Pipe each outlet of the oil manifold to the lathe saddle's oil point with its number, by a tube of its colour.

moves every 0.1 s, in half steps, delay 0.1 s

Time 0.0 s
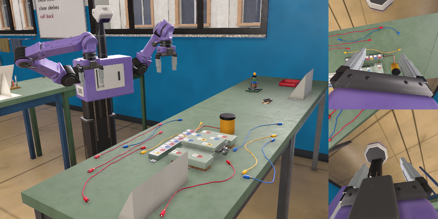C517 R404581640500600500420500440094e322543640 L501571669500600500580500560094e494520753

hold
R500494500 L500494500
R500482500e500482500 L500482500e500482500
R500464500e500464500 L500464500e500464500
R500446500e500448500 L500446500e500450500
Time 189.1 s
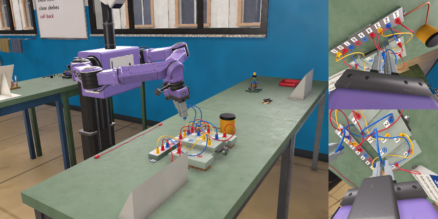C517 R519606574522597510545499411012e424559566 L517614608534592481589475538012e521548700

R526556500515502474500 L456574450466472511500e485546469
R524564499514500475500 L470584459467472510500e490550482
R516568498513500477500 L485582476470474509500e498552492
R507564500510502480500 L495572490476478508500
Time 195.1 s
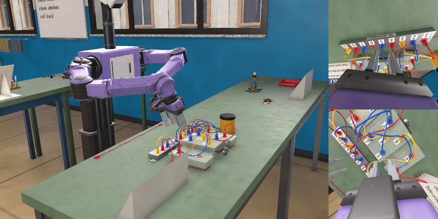C517 R516614570535593515548496412027e413566563 L503625605529592473581491558027e519554695

R428472496476490530500e486468496 L482468553539522502500e494474498
R422488499477492528500 L484484557539524502500e493480496
R417498499477492528500 L487494561539524502500e495486497
R412508500476490530500 L487502563539524502500
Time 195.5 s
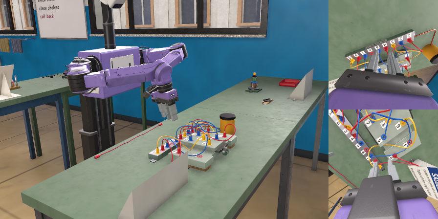C517 R504607569518598502554491416027e411560562 L500617614525596492589481542027e518548695

R409514500476490530500 L488510566539522502500
R408520502478490531500 L488514569539522502500
R407524504479492529500 L488516569539522502500
R404528504478492531500e469498496 L488520569539524502500e496500495
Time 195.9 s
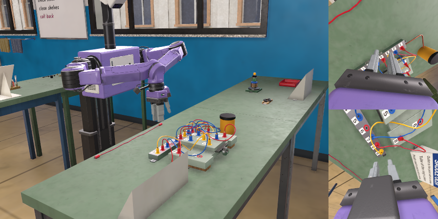C517 R488609569502599487560489421027e405557561 L498618626524596511594474523027e517546695

R404530504476490530500e468502498 L488522569539524502500e495506492
R404532504476490530500e472502499 L488524569539524502500
R404534504476490530500e468500498 L490526567539522502500
R404534504477492528500e474506500 L490526567538522504500
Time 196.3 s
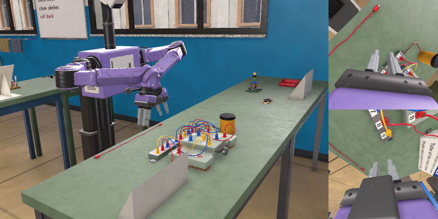C517 R471614569486595472566488426027e399557560 L496622639526592530596472502027e516546694

R404536504477492528500 L490526567537522502500
R404538504476492530521 L490526567537522502521
R403542506478490531500 L490528567538522501500
R407542506478490531500 L489528564538522501500
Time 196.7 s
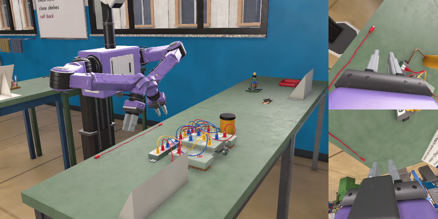C517 R454620569472586457572489432045e393557560 L494627651530583547595476482030e515547692

R410544506477492528500 L490526563538522501500e486518481
R413544505477492528500e506502499 L490526563539522502500e490516486
R416544505477492528500e522490500 L491526561538522504500e483520479
R421540504477490528500e543478500 L491524554537522502500e478520476
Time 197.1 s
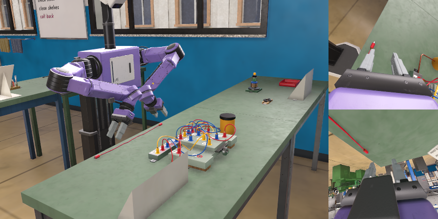C517 R437628570461573444577493437048e392559560 L491632663537570561592483464048e512550688

R427538505477490528500e564478504 L492524549537524502500
R436532503479492525500e577474507 L493520543533522500500
R446528503484494521500e573480509 L494518539528516501500
R461520501488498514500 L496512528519510500500
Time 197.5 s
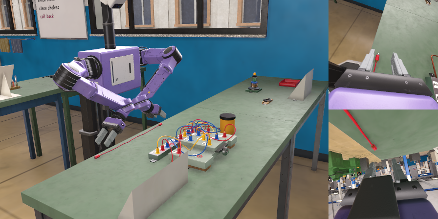C517 R424636571454556431582497443048e401555560 L490636672545556570585495448048e508553683

hold
hold
R499500502500500500500
L500500500500500500500
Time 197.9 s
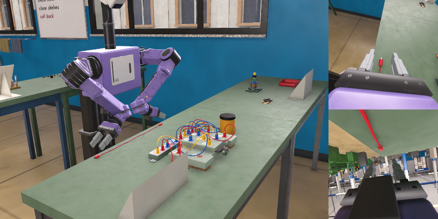C517 R419638571452550428583499444048e408553561 L489638676548550572583500444048e506555682

hold
R502510501502500501478 L500510500500500500478
R503528499 L497530498
R503540499 L497542498
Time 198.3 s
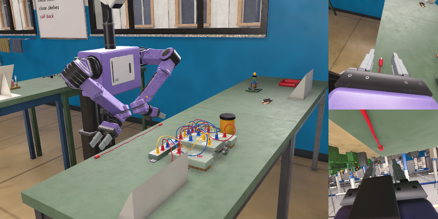C517 R419639571452550428583499444048e408554561 L489638676548550572583500444039e506555681

R503542499 L497544498
R502534501 L498536499499500502500
R499526502 L500528500
R499518502e498518499 L502520501e506522506
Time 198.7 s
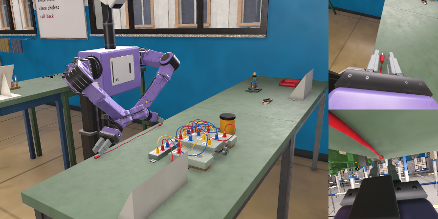C517 R419646571451550428583500444026e412559562 L489646675548550572583500444026e505561680

R500514500 L499514502
R500508500
R500504500
L500500500
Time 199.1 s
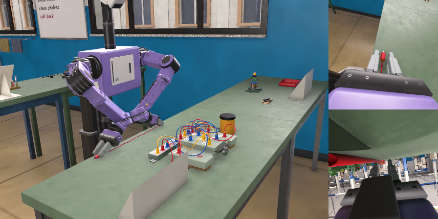C517 R419649571451550428583500444026e412561562 L489648675548550572583500444026e505565681

hold
hold
R501500503
R502498504
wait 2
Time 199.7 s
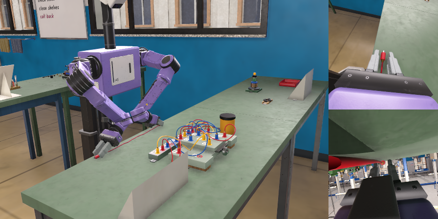C517 R419649571451550428583500444026e412561562 L489649675548550572583500444026e505565681

hold
hold
R500500500500500500474 L500500500500500500474
hold
hold
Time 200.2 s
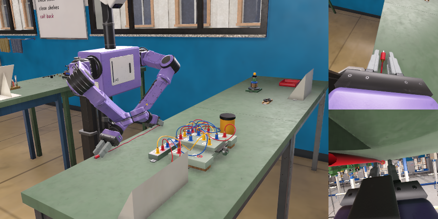C517 R419648571452550428583500444024e412561562 L489648675548550572583500444024e505565681

hold
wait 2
R502492501502502497500 L500494500497498501500
R501484503503504495500 L500484500493496500500
R499470502507506490500 L500470500487492498500
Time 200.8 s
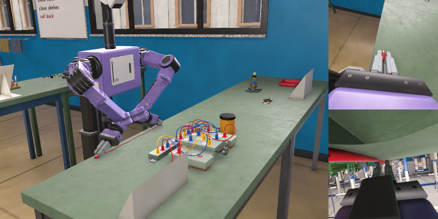C517 R419648571452551429583500444012e412561562 L489648675547551572583500445012e506564681

R500462500508508484500 L500462500482490498500
R513456494510510480500e420476491 L505458492478486497500
R529456488510512478500 L512456482475484498500
R546454480510512478500 L524452468474482500500e532462535
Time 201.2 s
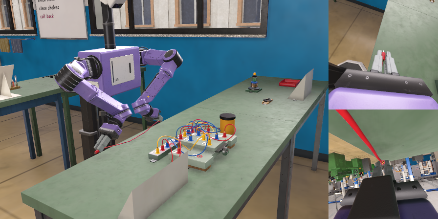C517 R421640570454561436578494438012e398556560 L489640674543560568588491452012e511555685

R561450476511512476500 L537450457472482499500e533462541
R575442470513512477500 L552444450472484499500e530462541
R582436465513512477500 L559438446472484499500e526458541
R589432463513512477500 L567432441472484499500e523458541
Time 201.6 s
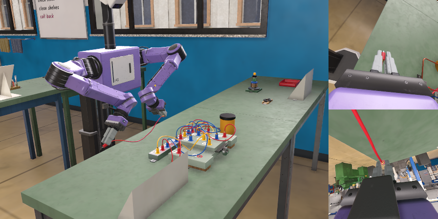C517 R432631566458571443573489432012e392553560 L496632667537570561592484463012e515550691

R594430459511512476500 L572430437472482499500e520464539
R599428457512512474500 L579428434473484497500e516470534
R602428457512512474500 L580426433473484497500e511476527
R602430457514512475500 L578428432473484497500e507480522
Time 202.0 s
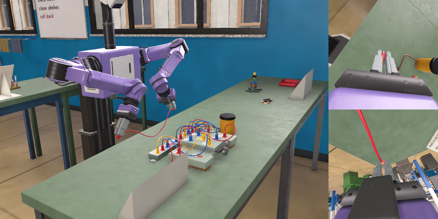C517 R449619559465581453565484426012e392549561 L510619655531579552595478476012e519543699

R601432459511512476500 L574430431472484499500e505486515
R600436460511512476500 L568436432472484499500e501492506
R599440462511512476500 L563440433472484499500e498496499
R596446462512512474500 L553448434472484499500e495498492
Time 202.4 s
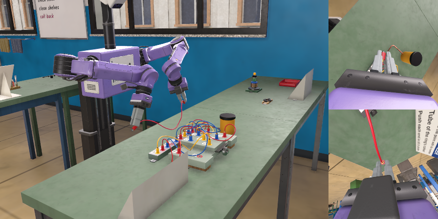C517 R470605551476590463555481419012e401544562 L525605641527588540596474493012e520540701

R592454465512512474500 L541456434471484498500e493500488
R590464468512512474500 L527466434471484498500e492504483
R585474472511512476500 L514476435472484496500e490508482
R582484477511512476500 L501486436472484499500
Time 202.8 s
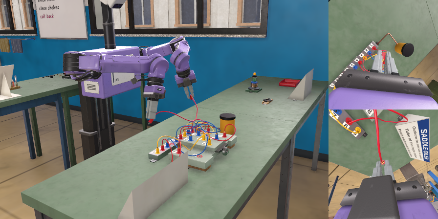C517 R485598546486595471547481414012e408542563 L531598631525593528596473506012e519540700

R578492479511512476500 L490496439472484499500
R573500483511512476500 L477506440472484499500
R569508485512512474500 L466512442471484498500
R564516489512512474500 L455520444471484498500e495514485
